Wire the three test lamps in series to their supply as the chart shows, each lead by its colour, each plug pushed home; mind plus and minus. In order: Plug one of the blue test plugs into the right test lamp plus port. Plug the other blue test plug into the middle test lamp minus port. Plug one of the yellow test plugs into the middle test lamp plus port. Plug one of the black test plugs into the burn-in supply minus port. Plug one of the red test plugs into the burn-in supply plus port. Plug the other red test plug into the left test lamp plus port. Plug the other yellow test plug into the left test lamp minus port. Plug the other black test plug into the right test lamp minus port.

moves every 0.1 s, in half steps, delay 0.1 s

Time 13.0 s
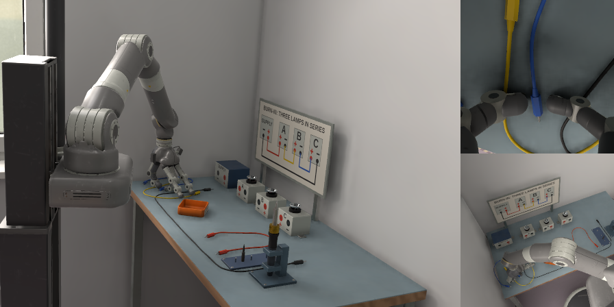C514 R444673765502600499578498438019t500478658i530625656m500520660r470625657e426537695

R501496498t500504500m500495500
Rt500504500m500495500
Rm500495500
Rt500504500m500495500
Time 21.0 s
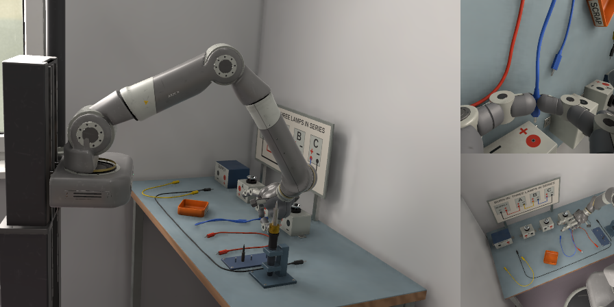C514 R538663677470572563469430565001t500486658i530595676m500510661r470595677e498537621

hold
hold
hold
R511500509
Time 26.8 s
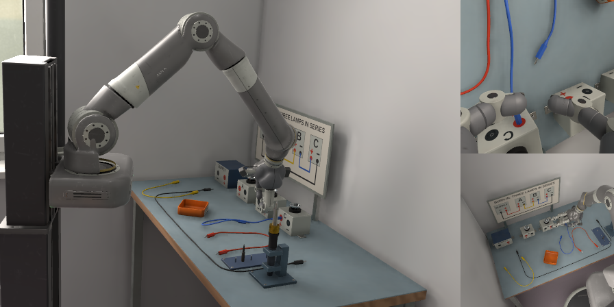C514 R532651683490593536483463591024t500476658i530624657m500522660r470625657e474515641

R458510525469520494500
R460514526468520496500
R459522527470522497500
R461530524470520497500e445522588
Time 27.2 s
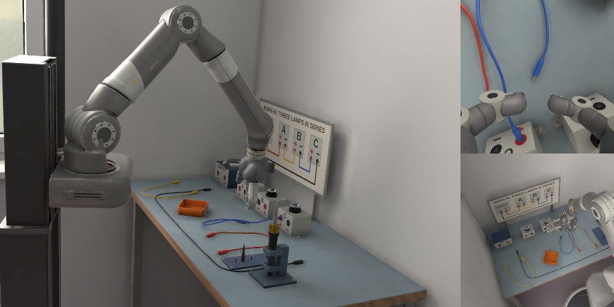C514 R523655689498599515498485599024t500476658i530624657m500522660r470625657e462513657

R471536518476516498500e460530578
R484536512483512497500
R495522502
hold
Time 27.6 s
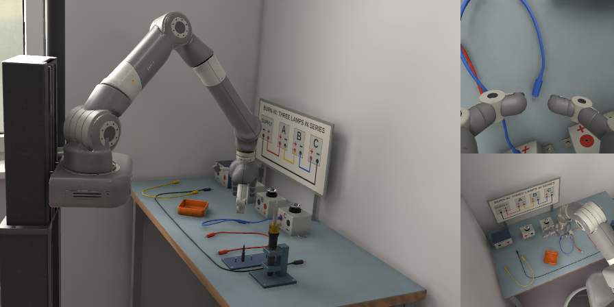C514 R519661691500600502507498600024t500476658i530624657m500522660r470625657e456518669

hold
hold
R502518505500496500500
R503534506500492500500
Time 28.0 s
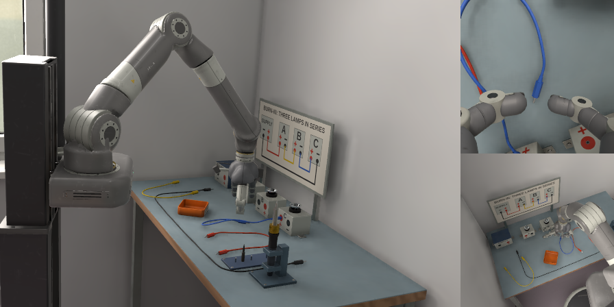C514 R519663691500600502506498600024t500476658i530624657m500522660r470625657e457520670

R502542504500492500500
R500540500500494500500
R500528500500496500500
R499516502
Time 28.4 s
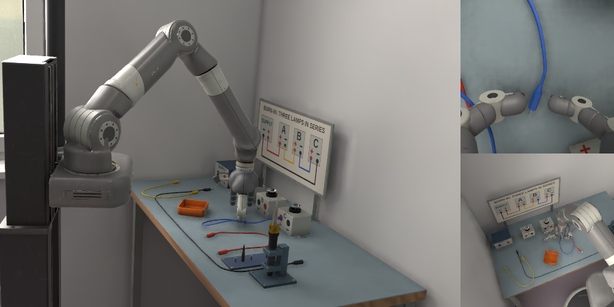C514 R519671692500600501501499600024t500476658i530624657m500522660r470625657e461525672

hold
hold
hold
Rt500505500m500495500
hold
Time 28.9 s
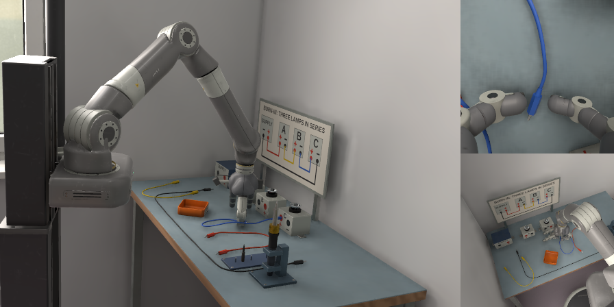C514 R519672692500600502501498600023t500476658i530624657m500522660r470625657e461525672

Rm500495500
Rt500504500m500495500
Rt500503500m500495500
Rt500503500m500495500
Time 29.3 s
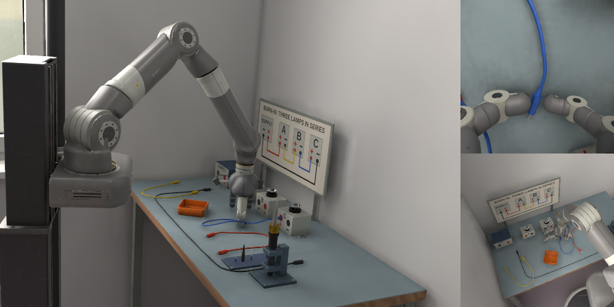C514 R519672692500600502501498600012t500481658i530624657m500516660r470625657e461525672

Rt500504500m500495500
Rt500504500m500495500
Rt500505499m500495500
Rt500503498m500494497r500499501
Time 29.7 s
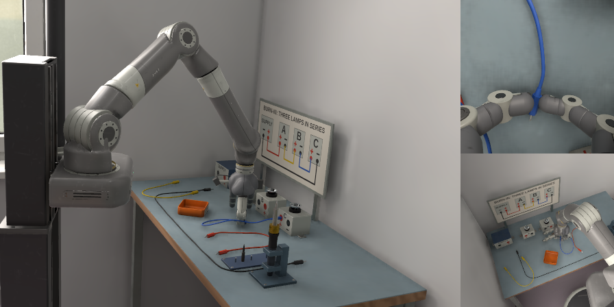C514 R519672692500600502501498600004t500484659i530624657m500511661r470625657e461525672

Rt500510493i500494505m500483489r500494505
Rt500517489i500493506m500474481r500493506
Rt500518488i500493506m500472479r500493506
Ri500492506r500492506
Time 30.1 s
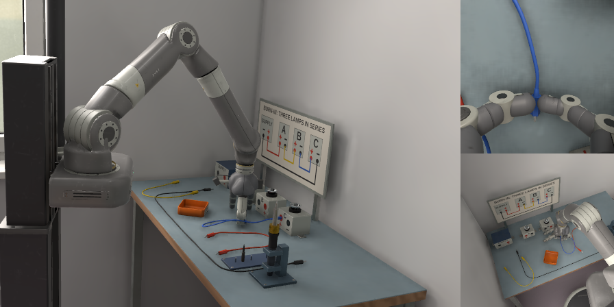C514 R519672692500600502501498600001t500486658i530619661m500510660r470620661e461525672

Ri500492506m500471479r500492506
Ri500492506r500492506
Ri500492505r500492505
Ri500492505r500492505
Ri500492505r500492505
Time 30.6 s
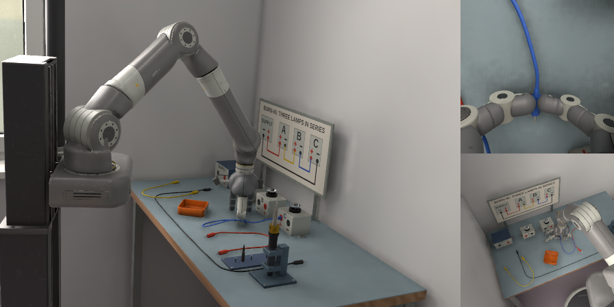C514 R519672692500600502501498600001t500486658i530612667m500510661r470612667e461525672

R500494496i500492505r500492505
R500484496
R499476497i500492505r500492505
R500470500i500493504r500493504
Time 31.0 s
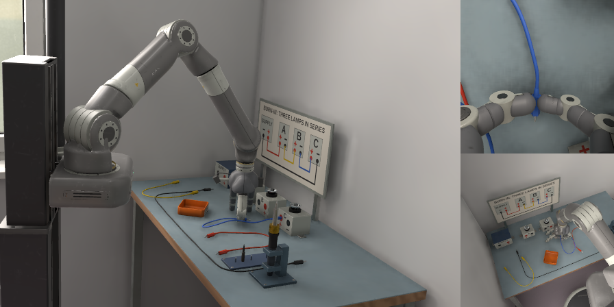C514 R519669692500600502501498600001t500486658i530604672m500510661r470604672e460523670

R500468500
R500466500e481484496
R498478499e486490501
R500492500
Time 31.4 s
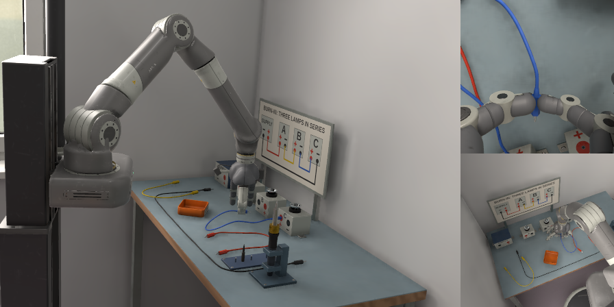C514 R519662692500600502501498600001t500486658i530599675m500510661r470599675e457520669

hold
R500500500
hold
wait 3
R499482502505496503500
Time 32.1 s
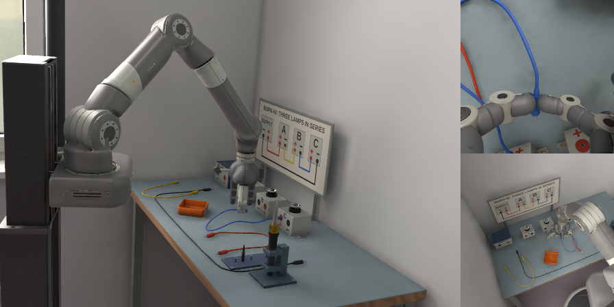C514 R519662692500600502501498600001t500486658i530599675m500510661r470599675e457520670

R500466504511492504500
R500460509519488506500
R498462520525484509500
R497474530528482511500
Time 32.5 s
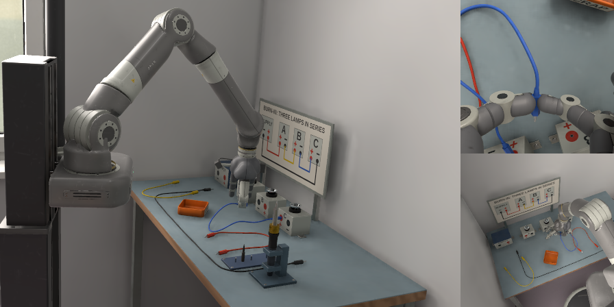C514 R519655694496599512494488599001t500486658i530599675m500510661r470599675e460514660

R494490538529482510500
R494498538529484510500
R494500538529484510500
R494504538533484507500
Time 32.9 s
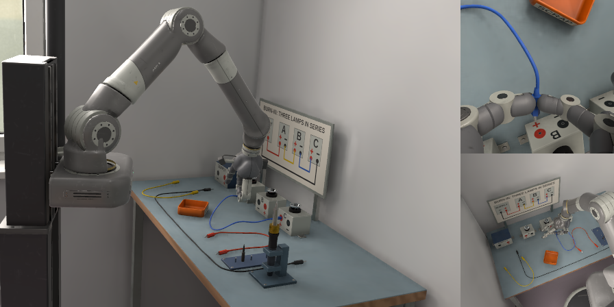C514 R518653701487595529484469594001t500486658i530599675m500510661r470599675e466514653

R495512536533484507500e550526469
R498526529531486506500
R502538522532486504500
R516540521532486504500
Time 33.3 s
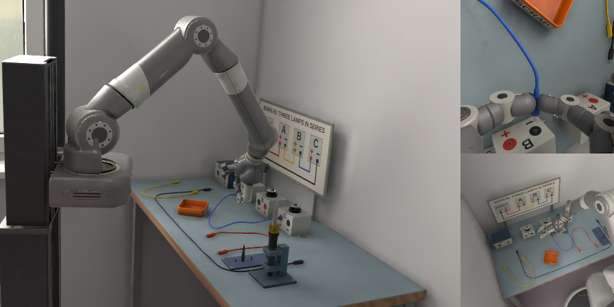C514 R516656710477583550474445579001t500486658i530599675m500510661r470599675e481523644

R529536521530488503500
R538528522521492503500
R538520517511498501500
R525510509
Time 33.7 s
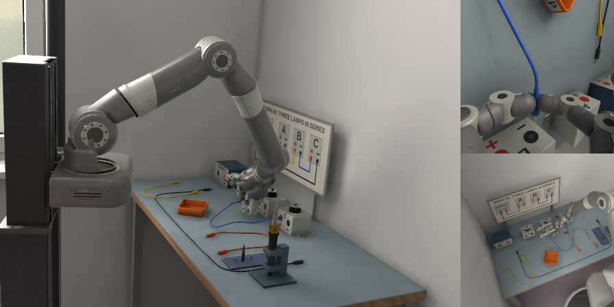C514 R522662715470573562469432566001t500486658i530599675m500510661r470599675e492534639

hold
R500500500
hold
hold
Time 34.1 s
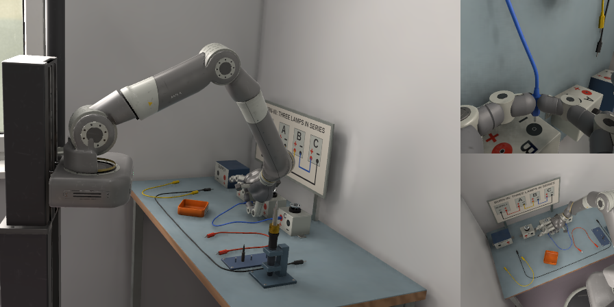C514 R525664716470572563469431565001t500486658i530599675m500510661r470599675e493537639

hold
hold
R506500501
R512500502
R511500504
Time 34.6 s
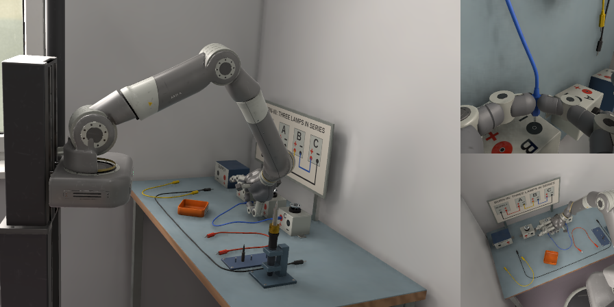C514 R526664717471572563469431565001t500486658i530599675m500510661r470599675e494538640

R509500505
R509500505
R510500503
R511500504
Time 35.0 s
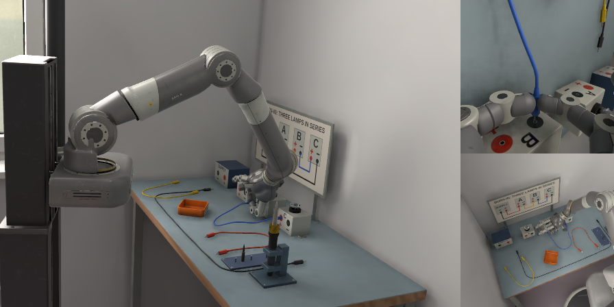C514 R528664718471572563470431565001t500486658i530599675m500510661r470599675e494539640

R513500505
R516498504
R516498504
R520496505
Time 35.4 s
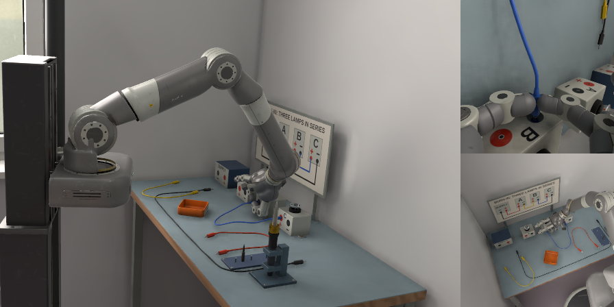C514 R530664719470572563469431565001t500486658i530599675m500510661r470599675e495540641

R523496504
R520496502
R518496501501500498500
hold
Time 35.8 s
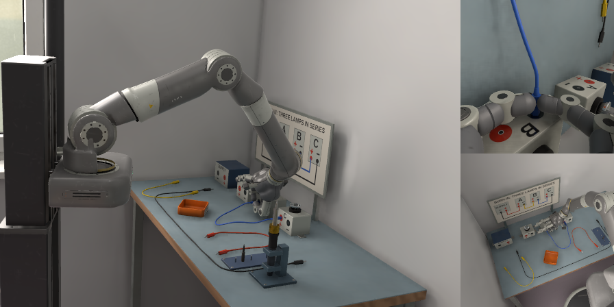C514 R531664719469572563469430565001t500486658i530599675m500510661r470599675e495541641

hold
R507498499e495496504
R500500500
R498500499
hold
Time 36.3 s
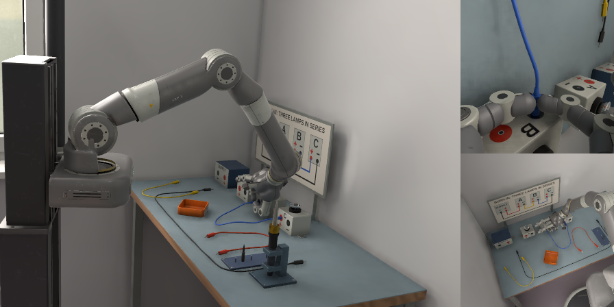C514 R531664719470572563469430565001t500486658i530599675m500510661r470599675e495541642

hold
Rt500509494m500484490r500499500
R502500497t500501500m500499500r500499500
Rt500498500m500501500r500501500
R503500499t500497500m500503500r500501500
Rt500495500m500504500
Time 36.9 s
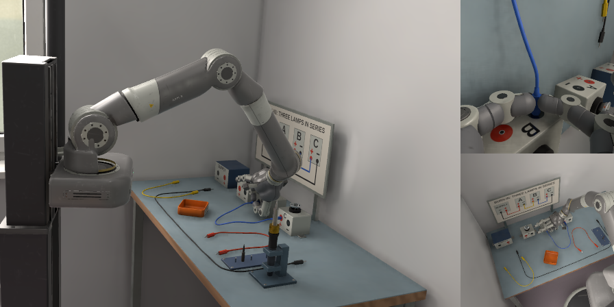C514 R531664719470572563469430565002t500485659i530599675m500511662r470598675e495541642

Rt500492500i500507496m500509499r500507496
Rt500492500i500515491m500512499r500514491
Ri500516490m500508499r500515490
Ri500515490r500515490
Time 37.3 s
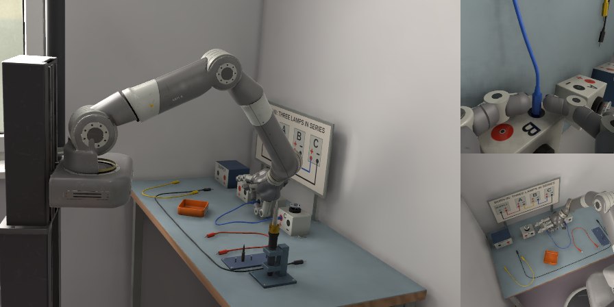C514 R532664719470572563469430565020t500478658i530608670m500521661r470607670e495541642

Ri500512491r500514490
Ri500510492m500499500r500510492
hold
R498496499r500504497
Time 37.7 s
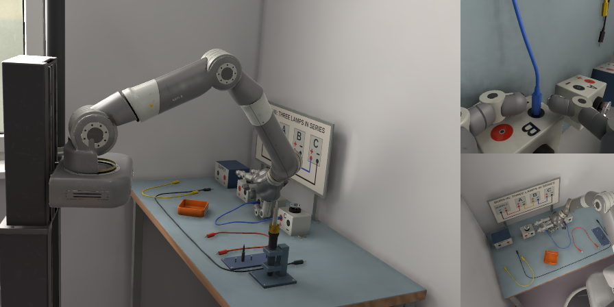C514 R531664719470572563469430565024t500475658i530622660m500522660r470621660e495541642

R491478492i500502498r500505496
R482458487499500497500r500504497
R465438489497500489500
R447434500492498482500i500502498
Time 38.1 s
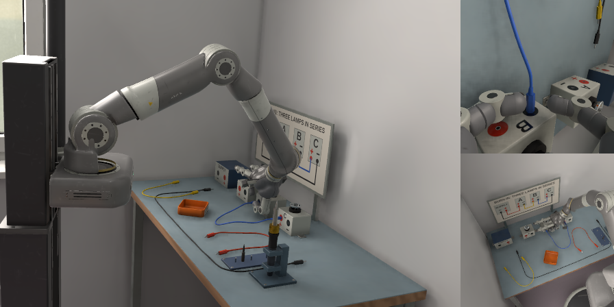C514 R530659717471572563469431565023t500475658i530623658m500522660r470625657e492536640

R436456523487496474500i500503497
R432486547485496471500e425440543
R431504557484496472500e429458556
R432508558481494473500e429470561
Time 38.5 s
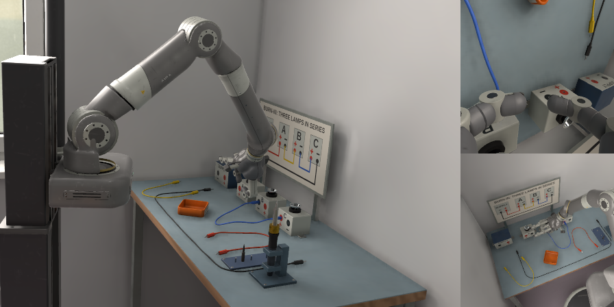C514 R517650722484581556456443569023t500475658i530622659m500522660r470625657e477518644

R432506558477492475500e430480562
R434504559475490479500e430488566
R434506559473490482500e427496571
R437506558474490485500e426506573
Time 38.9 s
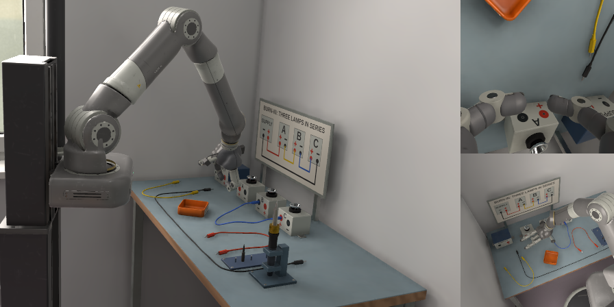C514 R500652736498592539441467574023t500475658i530622659m500522660r470625657e458514661

R437508558471488490500e430518575
R435512562469488494500e434532580
R434520564469488498500e439548583
R432526563469488501500
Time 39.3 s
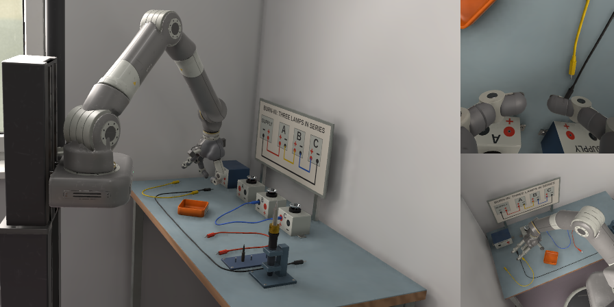C514 R488654747502598521434485574023t500475658i530622659m500522660r470625657e447518674

R447530548476490502500
R469534531484494505500
R486524513492496502500
R496510502497498501500
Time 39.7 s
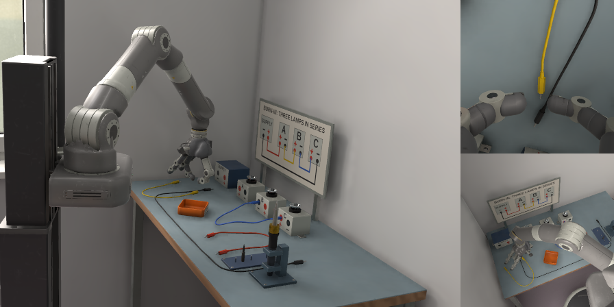C514 R476661758499600501428498570023t500475658i530622659m500522660r470625657e439532689

hold
R500498500
hold
hold
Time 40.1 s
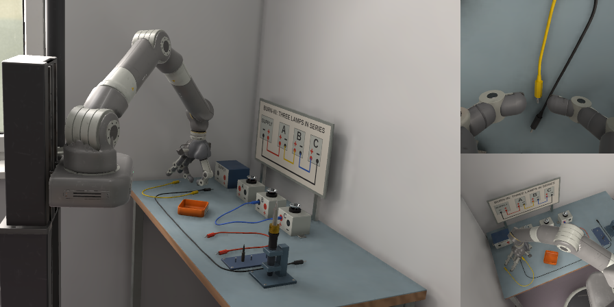C514 R476662758499600501428499569023t500475658i530622659m500522660r470625657e439532689

R496512502500510500500
R495528504500518500500
R496540502500520500500
R500542500503520499500
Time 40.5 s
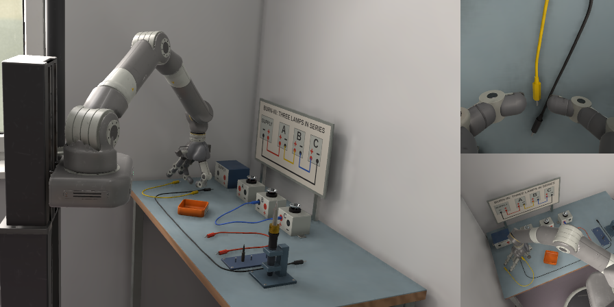C514 R475666759499600501435499576023t500475658i530622659m500522660r470625657e439535691

R501532498503512499500
R499518497
R500506500
R500502500
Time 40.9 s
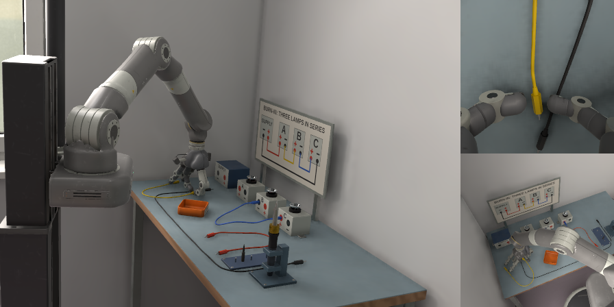C514 R475672759499600502440498580023t500475658i530622659m500522660r470625657e439538693

R500500500
hold
Rt500505500i500502498m500496500
Rm500495500
Rt500505500m500495500
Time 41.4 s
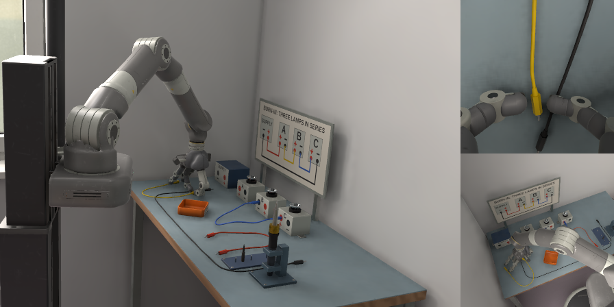C514 R475672759499600502440498580020t500477658i530622660m500520660r470625657e439538693

Rt500504500i500503497m500495500
Rt500504500m500495500
Rm500495500
Rt500504499m500495500
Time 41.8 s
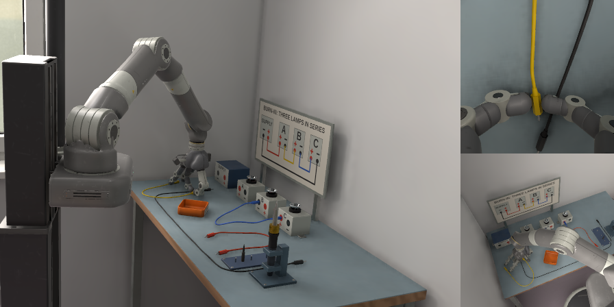C514 R475672759499600502440498580009t500482659i530621660m500514660r470625657e439538693

Rt500504499m500495500
Rt500504500m500495500
Rt500500499m500499499
Rt500506496i500502498m500489493r500496503
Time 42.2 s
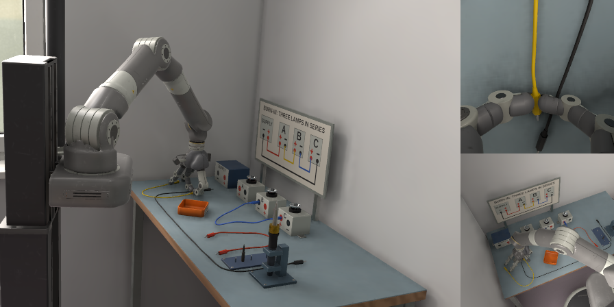C514 R475672759499600502440498580003t500484659i530621661m500511661r470625657e439538693

Rt500512491i500498501m500479485r500493506
Rt500517488i500495504m500473479r500493506
Ri500493505m500473480r500492506
Rt500518489i500495504m500472480r500492506
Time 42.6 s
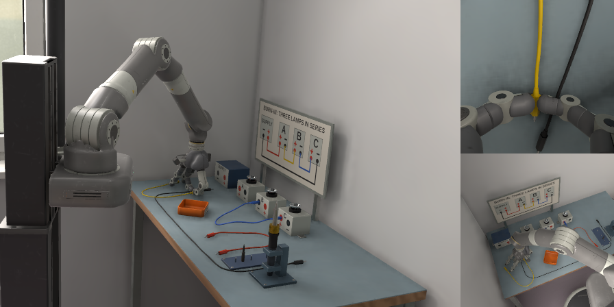C514 R475672759499600502440498580002t500485657i530614666m500510660r470617663e439538693

Ri500496503r500492506
Ri500496502r500492505
Rm500472479r500492505
Ri500496503r500492505
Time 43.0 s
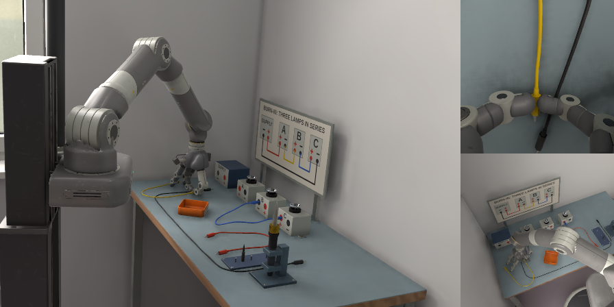C514 R475672759499600502440497580001t500485658i530611668m500510660r470611668e439538693

R502500497r500492505
R502492497r500492505
R502480497
R501472498r500492505
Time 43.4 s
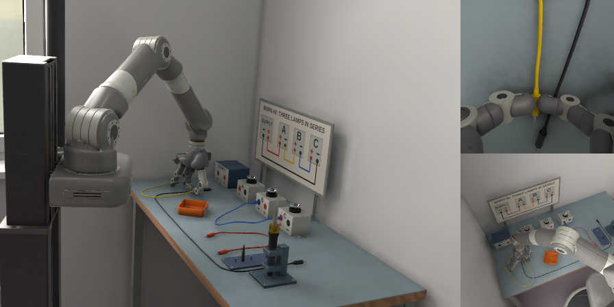C514 R475669759499600502440497580001t500485658i530608670m500510660r470603673e439536692

R500468500
R500466500
R500468500
hold
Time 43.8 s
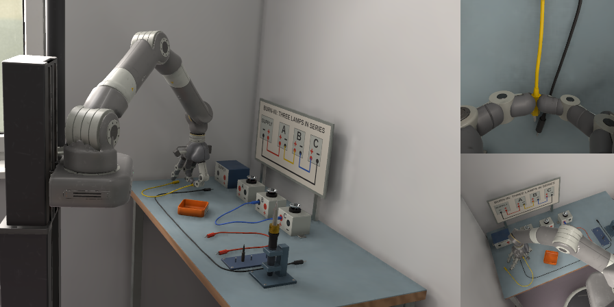C514 R475663759499600502440498580001t500485658i530608670m500510660r470599675e438533690

R500496500
hold
hold
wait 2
R500496500
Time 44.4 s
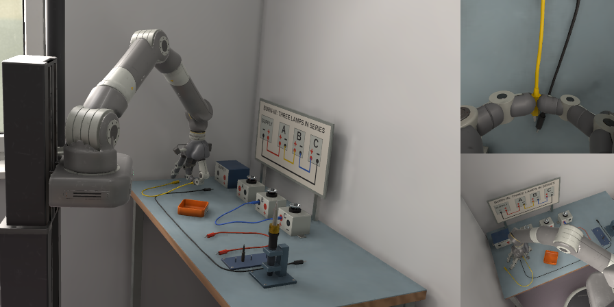C514 R475662759499600502440498580001t500485658i530608670m500510660r470598675e438532690

R497474501501500498500
R493448501505500496500e476464482
R489422499509502492500e464442466
R486404501513502489500e459432454
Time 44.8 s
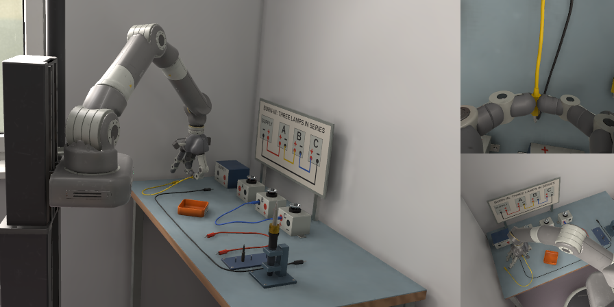C514 R474654759501600505440497580001t500486658i530608670m500510660r470598676e436528687

R486396501513502489500e458432449
R484396500513502489500
R483396502513502489500
R485396503513502489500
